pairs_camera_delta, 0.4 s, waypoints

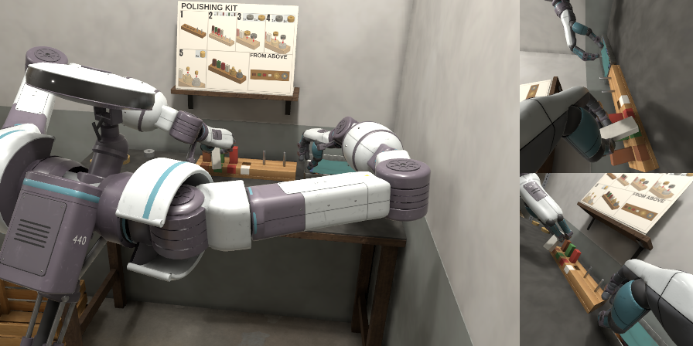R 163 -43 1686, -21 69 69, -43 -70 57, 25, tips 21 35 153, 30 80 155, 5 81 154. L -154 -84 1712, -21 22 95, -96 12 -24, 25, tips 21 -35 153, 30 -80 155, 6 -81 154. Base. Camera 1582, 3 -90 -43

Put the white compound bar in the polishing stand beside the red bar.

R: position x=+0 y=+0 z=+0 thumb thumb_x=+0 thumb_y=+0 thumb_z=+0 middle middle_x=+1 middle_y=+1 middle_z=+0 | L: position x=+68 y=-2 z=+6 rotation rx=+14.3 ry=+10.4 rz=+8.9 grip=-15 thumb thumb_x=+2 thumb_y=-16 thumb_z=-4 index index_x=+0 index_y=+12 index_z=-3 middle middle_x=+0 middle_y=+5 middle_z=-2 | base forward=+0 left=+0 turn_left=+0.0
